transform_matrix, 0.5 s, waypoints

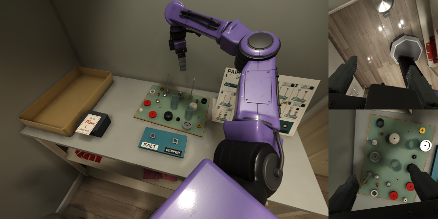R 511 -553 294, -13 -15 -98, -75 66 0, 94. L 364 434 458, 0 0 -100, 0 -100 0, 94. Base. Head -43 50. Camera 107 -53 682, 47 -45 -76, -69 -73 0
right matrix: -0.642 -0.755 -0.134 0.511 -0.739 0.656 -0.153 -0.553 0.204 0.001 -0.979 0.294; gripper: 0.094
left matrix: 1.000 0.000 0.000 0.364 0.000 -1.000 0.000 0.434 0.000 0.000 -1.000 0.458; gripper: 0.094
base: 0.000 0.000 0.000
head: -0.755 0.864

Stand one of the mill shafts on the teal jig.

right matrix: -0.509 -0.854 -0.109 0.490 -0.834 0.521 -0.182 -0.615 0.212 -0.001 -0.977 0.239; gripper: 0.033
